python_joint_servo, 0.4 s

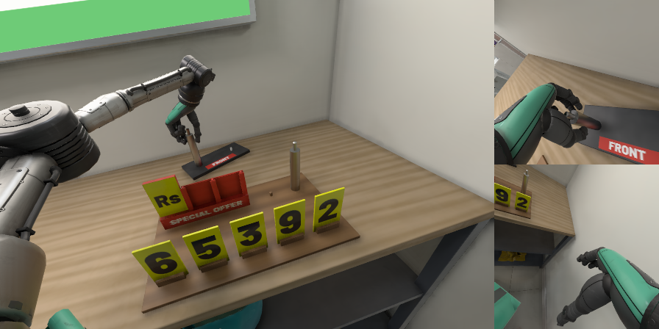R joints 102 118 -16 137 133 -96 27, 248 -291 274, 0 -1 -100, 99 17 0, 96, tips 15 -12 123, 21 106 124, 4 106 125, -13 107 122, -28 104 102. L joints 130 51 -111 60 69 -104 104, 610 522 119, 3 -3 -100, 22 -98 3, 32, tips 15 -23 124, 24 -70 125, 6 -70 125, -10 -41 65, -22 -40 59. Torso joints 127. Base. Head 30 18. Camera 211 46 359, 70 48 -53, 48 -87 -14
right.servo_j([1.779, 2.055, -0.284, 2.385, 2.326, -1.676, 0.467])
right.gripper.move(0.096)
right.move_thumb(0.015, -0.012, 0.123)
right.move_index(0.021, 0.106, 0.124)
right.move_middle(0.004, 0.106, 0.125)
right.move_ring(-0.013, 0.107, 0.122)
right.move_little(-0.028, 0.104, 0.102)
left.servo_j([2.271, 0.891, -1.937, 1.042, 1.208, -1.815, 1.812])
left.gripper.move(0.032)
left.move_thumb(0.015, -0.023, 0.124)
left.move_index(0.024, -0.070, 0.125)
left.move_middle(0.006, -0.070, 0.125)
left.move_ring(-0.010, -0.041, 0.065)
left.move_little(-0.022, -0.040, 0.059)
torso.move(0.127)
base.move(0.000, 0.000, 0.000)
head.move(0.523, 0.314)

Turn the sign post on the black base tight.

right.servo_j([1.780, 2.055, -0.283, 2.384, 2.328, -1.676, 0.467])
left.servo_j([2.142, 0.623, -1.894, 0.531, 1.258, -1.983, 1.997])
left.move_thumb(0.015, -0.023, 0.125)
left.move_middle(0.006, -0.069, 0.125)
left.move_ring(-0.010, -0.040, 0.066)
left.move_little(-0.021, -0.039, 0.060)
